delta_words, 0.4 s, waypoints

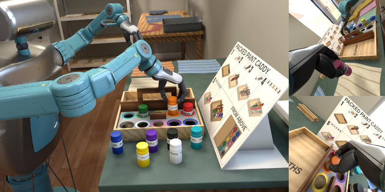R 74 412 838, 3 99 11, 100 -2 -4, 29, tips 16 24 125, 21 67 125, 4 68 126. L -62 306 1177, 18 98 -11, -67 20 71, 30, tips 15 -23 124, 21 -67 126, 4 -68 125. Base. Camera 518, -3 42 90, 100 7 0

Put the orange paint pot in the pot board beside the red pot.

R down 10 close 15t501516496i499491498m500493498 L right 0 close 15t502484496i500511497m500504499
